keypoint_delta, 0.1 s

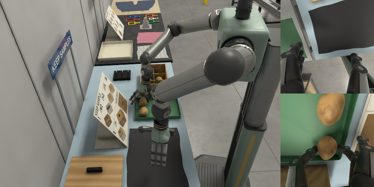R -35 1004 1243, -14 99 -3, -97 -15 -18, 48, tips 0 -33 144, 23 84 142, 0 32 146, -23 85 142. L 48 822 670, 0 100 0, 23 0 97, 126, tips 0 76 145, 23 -74 147, 0 -74 147, -23 -74 147. Base. Camera 1052, -3 60 80, 100 5 0

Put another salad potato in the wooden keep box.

R500468501485498497515502502t500532488i500494503m500452477r500498501 L500500500500500500500500500 B500500500
